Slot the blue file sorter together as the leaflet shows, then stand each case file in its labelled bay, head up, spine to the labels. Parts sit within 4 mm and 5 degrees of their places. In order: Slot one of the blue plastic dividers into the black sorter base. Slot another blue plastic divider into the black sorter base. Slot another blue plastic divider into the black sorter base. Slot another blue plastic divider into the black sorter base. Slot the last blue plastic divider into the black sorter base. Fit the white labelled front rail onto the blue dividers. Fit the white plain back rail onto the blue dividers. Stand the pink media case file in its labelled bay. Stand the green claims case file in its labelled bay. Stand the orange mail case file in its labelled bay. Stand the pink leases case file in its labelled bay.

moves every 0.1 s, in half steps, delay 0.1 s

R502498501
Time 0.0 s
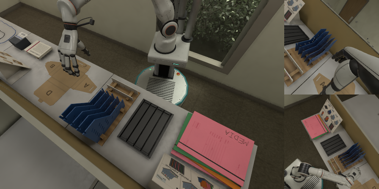C559 R402656397500600500475500403136t521485675i530648677m506649678r482650673l460647646e500562458

hold
Ri501500500m501500500r500485502l500497502
Ri503500500m502500500r501441491l502469509
Rm503500500r502416458l509424494
Ri503501500r503429424l511413455
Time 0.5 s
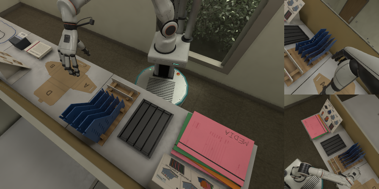C559 R402655398500600500475500403136t521485675i532648677m507649678r483609671l461627653e500563458

Rr501467433l506445432
Rr501494465l502484451
Rl501501481
Ri500499500r501500497l501501494
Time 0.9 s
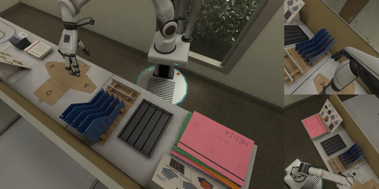C559 R402655398500600500475500403136t521484675i534648677m509649678r485557596l469554590e500562458

R502498497501502498500t500506502i500494501m500494500r501500498l501501495
R505496493502504497500t500511502i500489501m500488500l500501496
R508496486505510496500t500511501i500493499m500488500
R509494477509516494500t500511500i500496498m500488500
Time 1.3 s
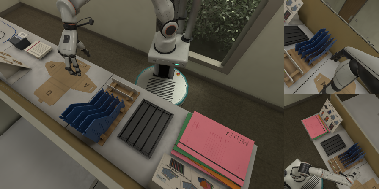C559 R402655397502600501473502404125t522492677i534637680m509640678r486557594l470555585e500563457

R511492471510518493500t500509499i500495498m500488500
R511492471510520493500t500511500i500489500m500488500
R511492471512524494500t500512500i500488500m500488500
R511492471511524495500t500512500i500487500m500488500
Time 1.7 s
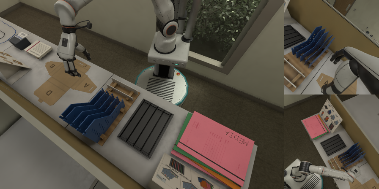C559 R404654391509599508459511409100t522505677i533627678m509626678r486557594l470555585e501563455

R510492473508524496500t500511500i500488500m500488500
R509494474510524497500t500510500i500488500m500488500
R510494475508524499500t500510500i500488500m500488500
R511494474506526499500t500509500i500488500m500488500
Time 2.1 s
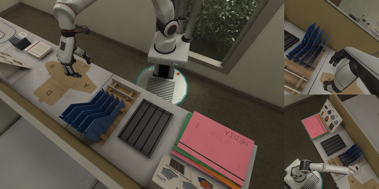C559 R406653385515598514443520420070t522519677i533612678m509610678r486557594l470555585e502563451

R510494475504526501500t500509500i500488500m500488500
R507496476505526503500t500510500i500488500m500488500
R507498476505526503500t500510500i500488500m500488500
R509498477503524502500t500510500i500488500m500494500
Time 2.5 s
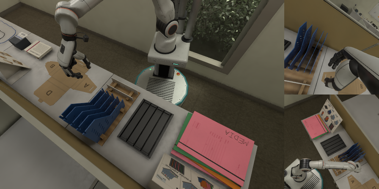C559 R408653380517597514428522434043t522531677i534596678m509595678r486557594l470555585e504562449

R508498479502524504500t500511500i500495500m500495500
R508498479501526506500t500511500i500496500m500496500
R508498479500526507500t500509498i499494499m500493498r500500498l501500498
R508498479500526507500t500501500i500498500m500498500r499500500l501500500
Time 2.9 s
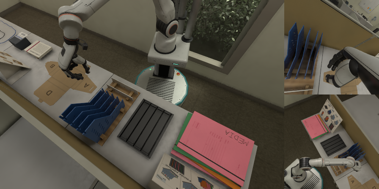C559 R410653375518598512416521450022t522544677i534588678m509587678r486557594l470555585e506562447

R508500481498526506500t500503499i500498499m500498499
R508502481497524508500t501514496i499494498m500494498r500501498l500501498
R507502480497524508500t500501500i500502500m500501500r500500501l500501500
R507500480496524509500t500502500i500499500m500499500r500500499l500500499
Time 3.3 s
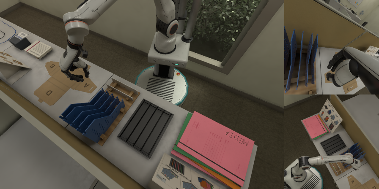C559 R411653370514599507407516466007t522553674i533582677m509582676r486557592l470556583e508562446

R507502480493524510500t499492503i501505502m500505502r500500502l500499501
R506502482493524510500i501502501
R506502482493524510500
R507506483491524509500i500501500
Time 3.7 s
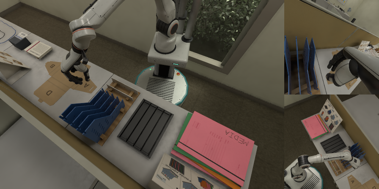C559 R411654365508600500402508484018t521547677i534586678m509586678r486557594l469555584e511561445

R506506482490522510500
R504506483489520512500
R504506483487520511500
R503506485487522511500
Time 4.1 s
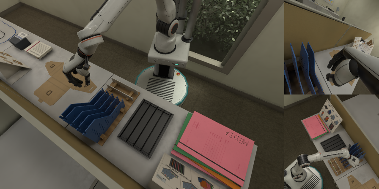C559 R412655361500600491400500500019t521546677i534587678m509586678r486557594l469555584e512561444

R503508485486520512500
R503510485485520511500
R503510485483518510500
R502510484483518510500
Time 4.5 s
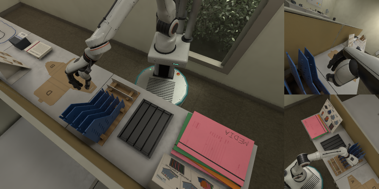C559 R412657356490598481402493516019t521546677i534587678m509586678r486557594l469555584e514561442

R500512486483518510500
R500514486481516509500
R499514487480516508500
R499514487479516509500
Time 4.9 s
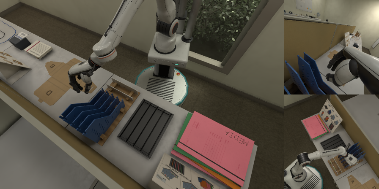C559 R411660352480593470405490530019t521546677i534587678m509586678r486557594l469555584e514562441

R499514487477514508500
R496516488478514507500
R495516489477514505500
R496518488477514505500
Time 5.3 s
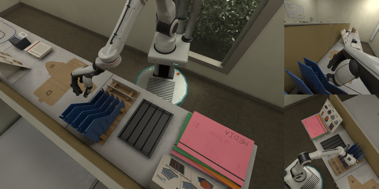C559 R410663349472586458410490542019t521546677i534587678m509586678r486557594l469555584e514562439

R495518489477512505500
R494518491478510504500
R497514493482508502500
R498508496486506502500
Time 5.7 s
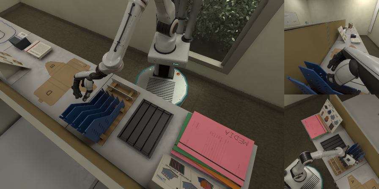C559 R408667345465577447414496550019t521546677i534587678m509586678r486557594l469555584e512564436

R498504499492504501500
hold
hold
hold
hold
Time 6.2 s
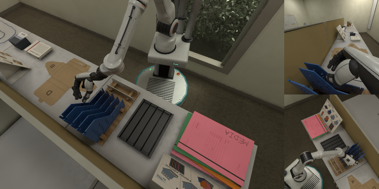C559 R407668345463574444415498552019t521546677i534587678m509586678r486557594l469555584e511565435

hold
R502496504
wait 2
R502498501
hold
R500500500
R498504499
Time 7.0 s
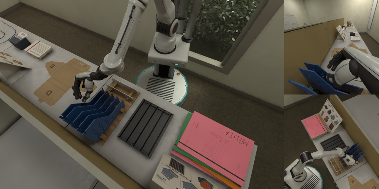C559 R408668345463574444415498552019t521546677i534587678m509586678r486557594l469555584e511565435

R495510494
R491520489
R487528484501500498500
R486528482
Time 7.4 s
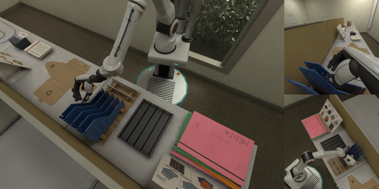C559 R406671343464574444415498552019t521546677i534587678m509586678r486557594l469555584e509566433

R487524484t500504500i500496500m500497500
R490518486t500506500i500495500m500495500
R494512491t500506500i500494500m500495500
Rt500506500i500494500m500495500
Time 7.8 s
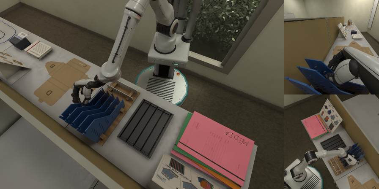C559 R403677339464575444415498552011t521550677i534583678m509583678r486557594l469555584e506570427

R502500501t500505500i500494500m500495500
Rt500505500i500494500m500495500
Rt500505500i500497500m500495500
Rt500504499i500497499m500499499
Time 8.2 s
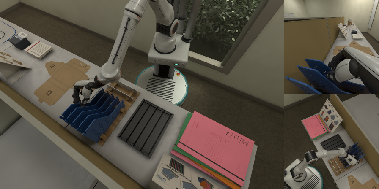C559 R403677339464575444415498552001t522555677i534577679m509578678r486557594l469555584e505571427

Rt501509497i499496498m500497498r500500497l501501498
R502496501t501514495i498493497m500495497r500500496l501501496
R500486503t501515495i498492497m500494497r500500496
R500470503t501515495i498491497m500493497r500500496l501501496
R498446503r500500496l501501497
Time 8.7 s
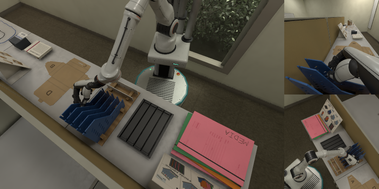C559 R403677339464575444415498552000t521556677i534577678m509577678r486557590l470556581e505570427

R497422505m499493497r500501496l501501497
R497402505r500501496l500501497
R497390505
R495388507t502515495r500501496l500501497
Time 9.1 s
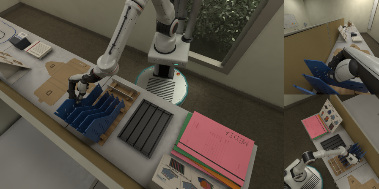C559 R402662339464575444415498552000t521556677i534576678m509577678r486558585l470557577e509566433

R495388507
R497388505r499501497l500501497
R499388504
R508390503499500502500r499502498
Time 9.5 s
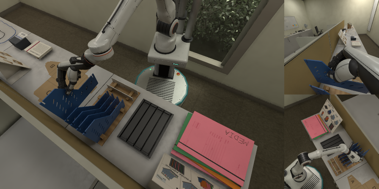C559 R401638340464575444415498553000t521556677i534576678m509577678r486559582l469559574e514562440

R524394500
R554410497499500502500
R579432492499502502500
R597460488498502503500
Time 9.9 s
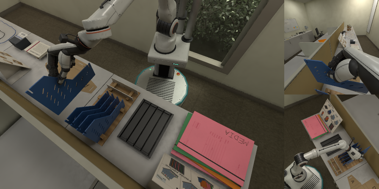C559 R407616340463574444415498553000t521556677i534576678m509577678r485560580l469559573e520559445

R606482485
R611494485498500503500
R611500485499502502500
R609502484499502502500
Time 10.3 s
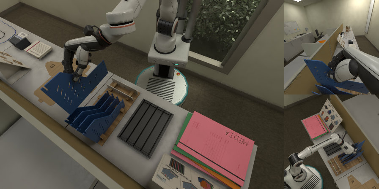C559 R429610337461572444416496554000t521556677i534576678m509577678r485560580l469559572e528557452

R609504481
R610510480497500500500
R607518478
R603530472500500500500
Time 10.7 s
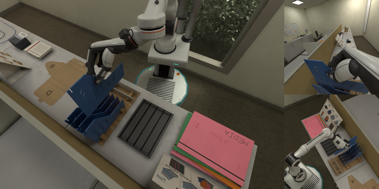C559 R452611333458571443417496555000t521556677i534576678m509577678r485560580l469559572e532556454

R596542468500500500500
R588554462
R581562459
R574568457
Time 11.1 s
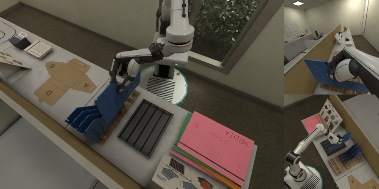C559 R473619327457571443417495556000t521556677i534576678m509577678r485560580l469559572e534557448

R572572458
R570574456
R570572456
R569572458
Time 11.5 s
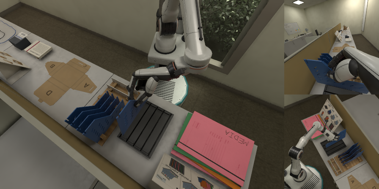C559 R489634317457571444417495556000t521556677i534576678m509577678r485560580l469559572e538561435

R568572460
R569570458t503515495r500501499
R568568460
R560562464
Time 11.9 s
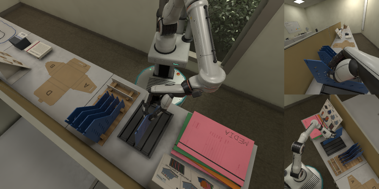C559 R504650308457571444418495556000t521556677i534576678m509577678r485560580l469559572e544568421

R547548472
R533532482
R519518491
R507506497
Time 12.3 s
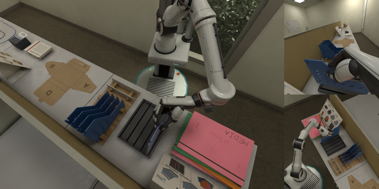C559 R515662301457571444418495556000t521556677i534576678m509577678r486561580l469559572e549576412

hold
hold
hold
hold
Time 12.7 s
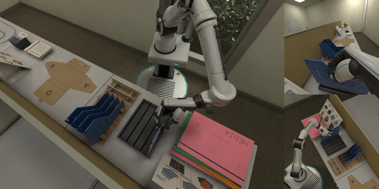C559 R517663300458571443417495556000t521556677i534576678m509577678r486561580l469559572e549576411

hold
R498496503
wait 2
R498500503
R498506503498502499500
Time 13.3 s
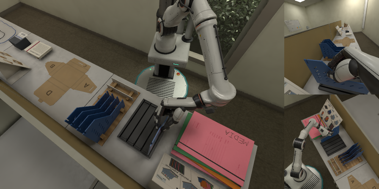C559 R516663300458571443417495556000t521556677i534576678m509577678r486561580l469559572e549576411

R499514504497502498500
R500522503498502496500
R499526504498502496500
R499528504
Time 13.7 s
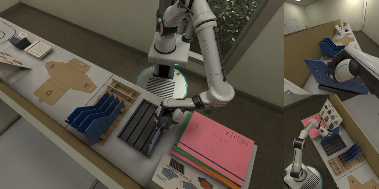C559 R516666301458571443418497557000t521556677i534576678m509577678r486561580l469559572e549577410

R499526504
R504522508
R505516511501500498500
R499514504502500497500
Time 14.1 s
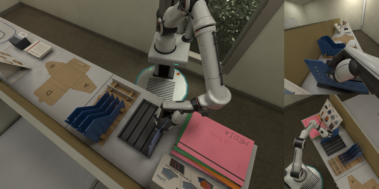C559 R517672301458571443418498557000t521556677i534576678m509577678r486561580l469559572e550579408

R491514491506500495500
R489516487509500494500
R491514491506500495500
R495506497
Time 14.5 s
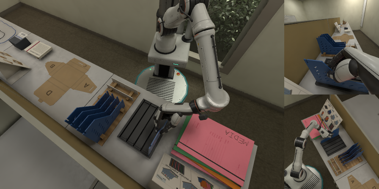C559 R516676300460574446418498557000t521556677i534576678m509577678r486561580l469559572e550581406

R497500500
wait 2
Rt502508498i499496499m500496498
Rt501500500i500499500m500499500
Rt500499500i500501500m500501500
Rt500499500i500502500m500502500
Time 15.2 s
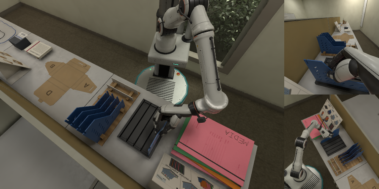C559 R516678299461575446418499557000t522555677i534576679m509578678r486561580l469559572e549582405

Rt500499500i500503500m500503500
Rt500498500i500503500m500503500
Rt500493499i500508499m500507499r500500504l501498504
Rt500493499i500508499r500499506l500498504
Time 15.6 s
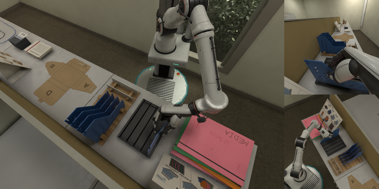C559 R516678299461575446418499557006t521553677i534580679m509581679r486561580l469559572e549582405

Rr500495507l501498508
Rr500497508l501498506
Rr500501505l500500504
Rr500501505l500500502
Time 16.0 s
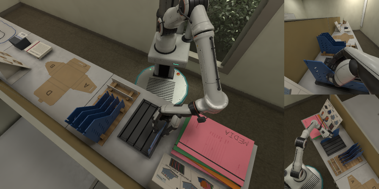C559 R516678299461575446418499557018t521547676i534587678m509586678r486557588l469556580e549582405

Rr500500503l500500503
Rr500499502l501500502
Rr500499502l501500502
Rl501499501
hold
R501494506
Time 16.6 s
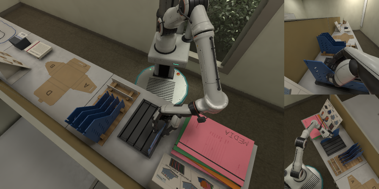C559 R516678299461575446418499557019t521546676i534587678m509586678r486557594l470556584e549582405

R505486511
R512472521
R518456533
R505446545
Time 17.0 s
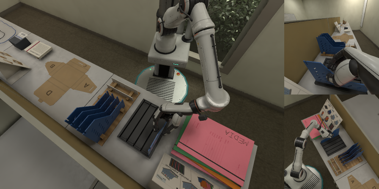C559 R517675301461575446418499557019t521546676i534587678m509586678r486557594l470555584e550579408

R471448555502500501500
R433462556
R412478548500500500500
R402490541
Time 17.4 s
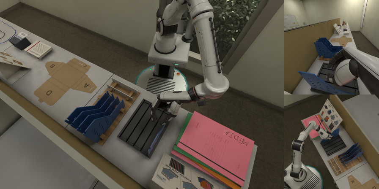C559 R512665312461575446418498557019t521546676i534587678m509586678r486557594l470555584e546570419

R399496539
R398496540
R396496539500500500500
R397496538
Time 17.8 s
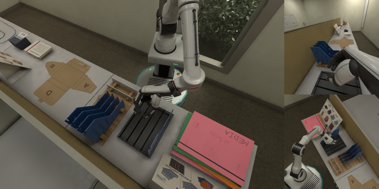C559 R491664320462575446417499556019t521546676i534587678m509586678r486557594l470555584e538565427

R399496536
R399496536500500503500
R399498536
R397500538
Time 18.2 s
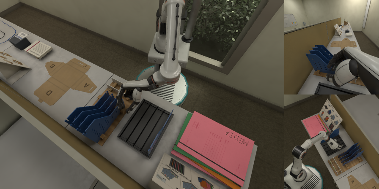C559 R469663327463575445417499555019t521546676i534587678m509587678r486557594l470555584e531562433

R397498535499500502500
R398502533
R395502534
R398504530502500501500
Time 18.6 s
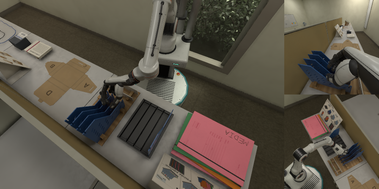C559 R447664334463575445416499554019t521546676i534587678m509587678r486557594l470555584e525561436

R397508528500498503500
R405512521
R418516515499500502500
R439516506499500502500
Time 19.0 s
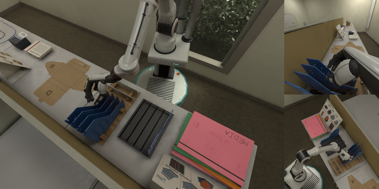C559 R425666339464575444415499553019t521546676i534587678m509587678r486557594l470555584e518563435

R464514499499498502500
R483510496
R494504498
hold
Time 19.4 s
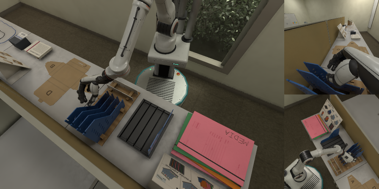C559 R416669339465575443414499552019t521546676i534587678m509587678r486557594l470555584e513565433

hold
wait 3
R502498501
hold
hold
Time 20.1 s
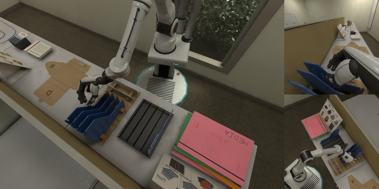C559 R415669339465575444415499552019t521546676i534587678m509587678r486557594l470555584e513565432

R502498501
hold
R502500501
R498506496
R494514491502502501500
R487524484
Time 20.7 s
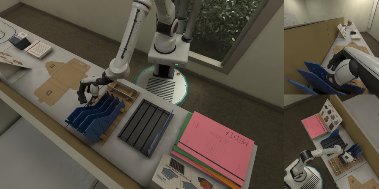C559 R415671338464575444415499552019t521546676i534587678m509587678r486557594l470555584e513565432

R485530480t500502500i499498500m500498500
R486526482t500504500i499496500m500496500
R492516487t500504500m500496500
R496508495t500504500i500496500m500496500
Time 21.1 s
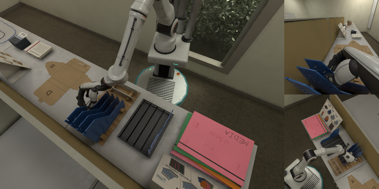C559 R412677334464575445415498553014t521549676i533585678m509584678r486557594l470555584e509570426

Rt500504500i500496500m500496500
Rt500504500i500496500m500496500
Rt500504500i500496500m500495500
Rt500504500i500496500m500495500
